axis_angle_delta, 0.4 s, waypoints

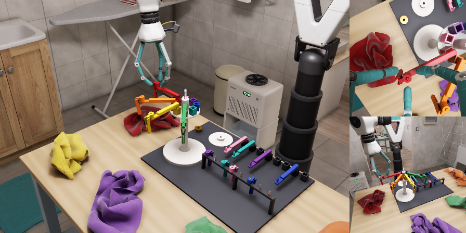R 544 -299 231, 1 13 -99, 87 48 7, 37, tips 0 -26 200, 21 12 199, -22 12 199. Base. Camera 1308 514 803, -61 -58 -54, -69 72 0

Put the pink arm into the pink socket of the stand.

position: -2.0 3.5 2.6; gripper: 4.2; thumb: 0.0 -0.2 0.0; index: 0.3 0.2 0.0; middle: -0.2 0.2 0.0
base: 0.0 0.0 0.0
